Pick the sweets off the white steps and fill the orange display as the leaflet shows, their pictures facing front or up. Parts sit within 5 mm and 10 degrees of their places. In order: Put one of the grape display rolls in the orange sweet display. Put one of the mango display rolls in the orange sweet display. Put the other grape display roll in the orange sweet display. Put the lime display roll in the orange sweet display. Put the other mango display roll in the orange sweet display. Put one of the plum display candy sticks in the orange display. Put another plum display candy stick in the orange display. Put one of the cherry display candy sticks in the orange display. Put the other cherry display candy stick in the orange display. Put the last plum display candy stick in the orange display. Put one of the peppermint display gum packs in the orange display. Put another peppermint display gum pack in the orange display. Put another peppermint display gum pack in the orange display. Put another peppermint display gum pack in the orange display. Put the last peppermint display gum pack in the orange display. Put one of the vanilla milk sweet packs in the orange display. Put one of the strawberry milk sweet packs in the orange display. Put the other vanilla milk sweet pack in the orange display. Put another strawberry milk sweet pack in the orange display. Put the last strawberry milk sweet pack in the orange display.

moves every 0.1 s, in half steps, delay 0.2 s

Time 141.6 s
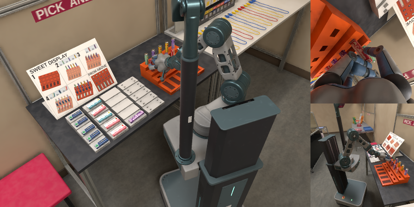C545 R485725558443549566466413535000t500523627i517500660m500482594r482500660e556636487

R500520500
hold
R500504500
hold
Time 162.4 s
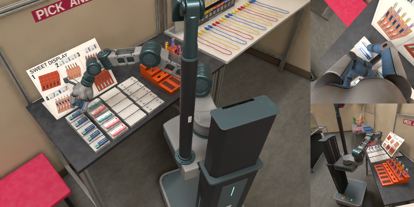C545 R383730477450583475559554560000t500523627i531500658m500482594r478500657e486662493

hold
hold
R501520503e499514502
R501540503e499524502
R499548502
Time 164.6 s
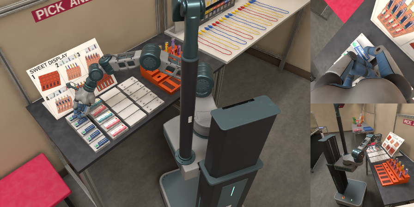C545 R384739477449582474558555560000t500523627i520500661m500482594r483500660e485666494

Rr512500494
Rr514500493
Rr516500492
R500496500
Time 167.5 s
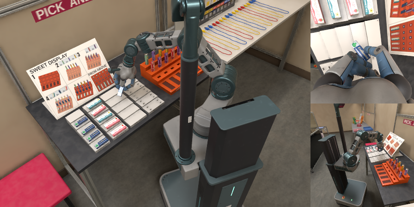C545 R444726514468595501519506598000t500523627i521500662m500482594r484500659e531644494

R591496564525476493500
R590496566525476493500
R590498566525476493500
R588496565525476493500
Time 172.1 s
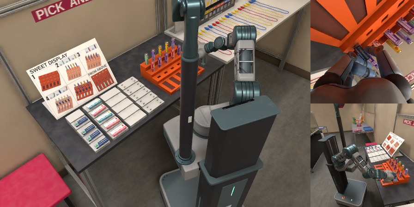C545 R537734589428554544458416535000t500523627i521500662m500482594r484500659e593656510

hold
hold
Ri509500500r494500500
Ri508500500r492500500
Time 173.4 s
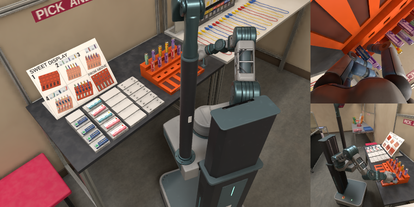C545 R537736589428554544459416535000t500523627i531500658m500482594r477500658e593657510

R519480473496502500500
R506476448489508500500e498466450
R478482426481514499500e478450435
R450488414475518499500e462444429
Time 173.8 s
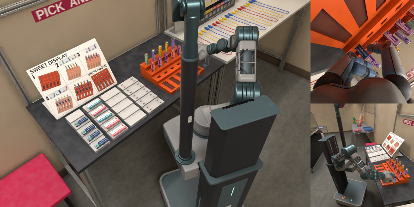C545 R539733586428554544459416537000t500523627i531500658m500482594r477500658e594655508

R439492411470520499500
R432496412470520499500
R429496414470520499500
R427496413470518499500
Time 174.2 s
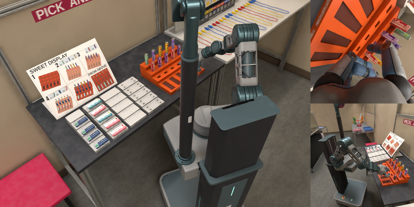C545 R530731568434562542465425556000t500523627i531500658m500482594r477500658e588645494

R426496417470518499500
R423496418471520497500
R420496419473520498500
R420496421472520500500
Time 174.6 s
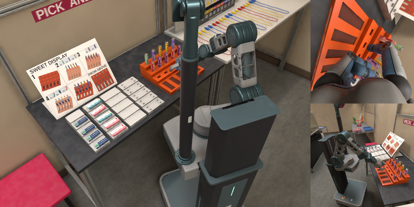C545 R515731550440571537474439575000t500523627i531500658m500482594r477500658e580636482

R421496423470520499500e472494474
R418496424470520499500
R416496424472520500500
R413496427472520500500
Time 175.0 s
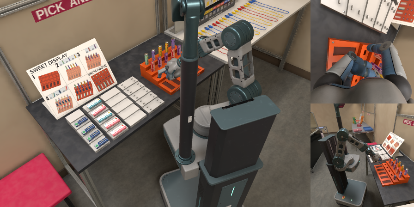C545 R499730534446578531486456588000t500523627i531500658m500482594r477500658e574633475

R413496431470520499500e461496523
R412496428470520499500e454494535
R411498432472520500500
R411498432472520500500
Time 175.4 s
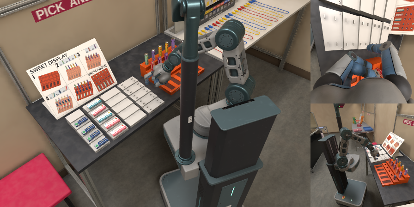C545 R481729518450584521499475597000t500523627i531500658m500482594r477500658e566632476

R411496432472520500500e435508523
R409496436472520500500
R406498439472520500500
R407496437472520500500
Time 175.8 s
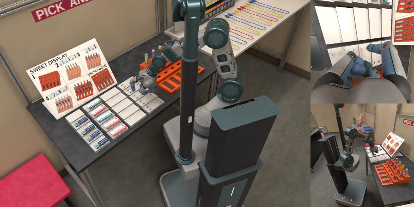C545 R463729504453588511513494599000t500523627i531500658m500482594r477500658e554633481

R408496440471520502500
R406498443471520502500
R404498444471520502500
R403498446472520500500
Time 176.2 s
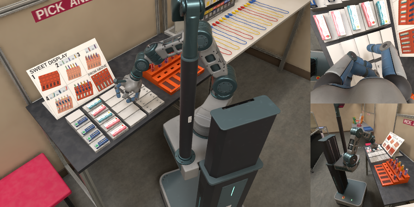C545 R443728491455589500528514595000t500523627i531500658m500482594r477500658e539637484

R402498450472520500500
R400496454471520502500
R397496457471520502500
R395498460471520502500e415542509
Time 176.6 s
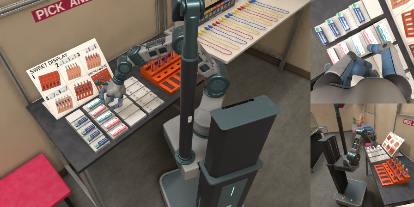C545 R423728479455589489541532585000t500523627i531500658m500482594r477500658e521642487

R396498463471520502500e417548508
R407502467473518502500
R423508472478516502500
R453518483484510502500
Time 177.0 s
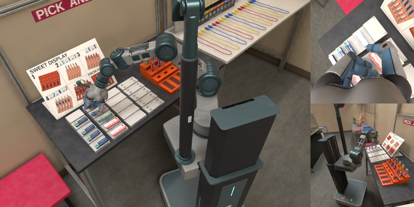C545 R402727470453585478553547570000t500523627i531500658m500482594r477500658e503651488

R479522494492506503500
R497518501
R500510500499500502500
R500506500
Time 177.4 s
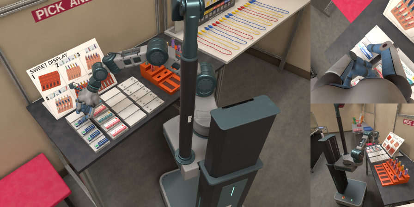C545 R393731467451583473557554562000t500523627i531500658m500482594r477500658e493656489

hold
hold
hold
hold
R501518503
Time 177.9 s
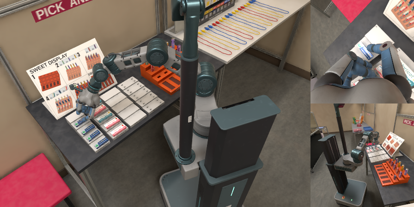C545 R393732467451583473557554562000t500523627i531500658m500482594r477500658e493657489

R500538504
R499546502500502500500
R499538502
R501520498500500500500
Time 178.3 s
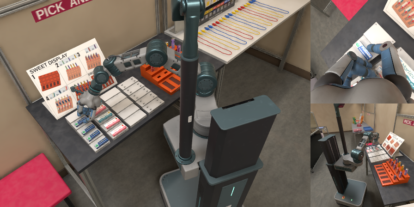C545 R393737468451583473557554562000t500523627i531500658m500482594r477500658e492658489

hold
R500500500
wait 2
Ri492500501r508500500
hold
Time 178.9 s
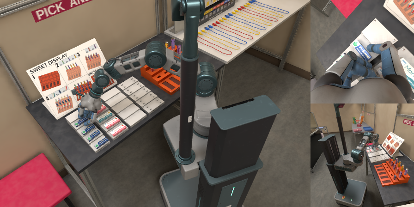C545 R393741468451583473557554562000t500523627i531500658m500482594r477500658e491660489

Ri492500501r508500500
Ri491500500r508500500
Ri490500499r508500500
Ri491500498r510500498
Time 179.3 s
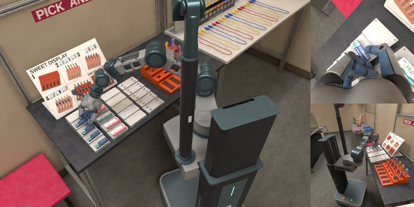C545 R393741467451583473557554562000t500523627i523500659m500482594r481500659e491660489

Ri487500496r514500494
Ri486500495r515500493
Ri484500493r514500493
Ri482500491r513500493
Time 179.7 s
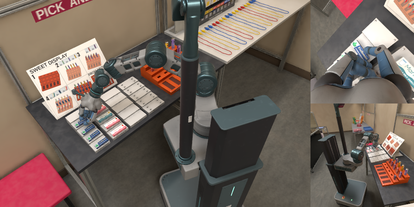C545 R393740467451583473557554562000t500523627i519500660m500482594r482500661e491660489

Rr512500494
Ri482500491
Rr515500493
Ri482500491r516500492
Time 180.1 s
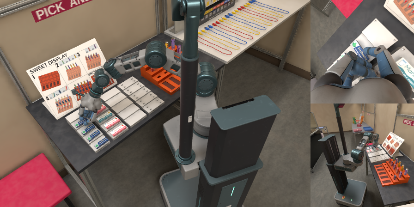C545 R393740467451583473557554562000t500523627i517500659m500482594r481500661e491660489

Rr518500491
R500496500
R500478500
R500460500
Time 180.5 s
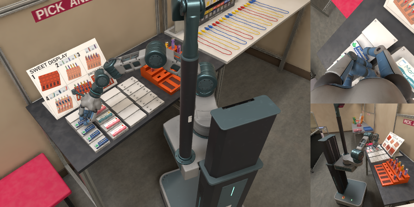C545 R393740467451583473557554562000t500523627i517500659m500482594r481500660e491660489

R500448500
R500458500
R499478502
hold
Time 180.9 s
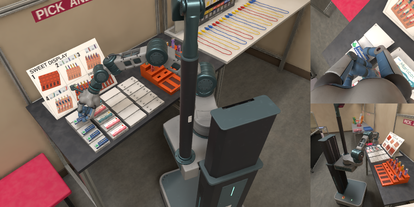C545 R393732467450583473557554562000t500523627i517500659m500482594r481500660e493657489

hold
hold
R513494510504496500500
R531490525510490497500
R554490547517482496500e539486516
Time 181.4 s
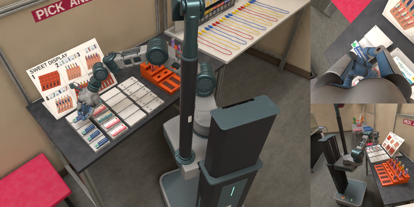C545 R393731468451583473557554562000t500523627i517500659m500482594r481500660e493656489

R571494560522476494500e550482516
R580494569526474493500e555478513
R585494573526472493500e559472515
R589494574529472492500e564474508
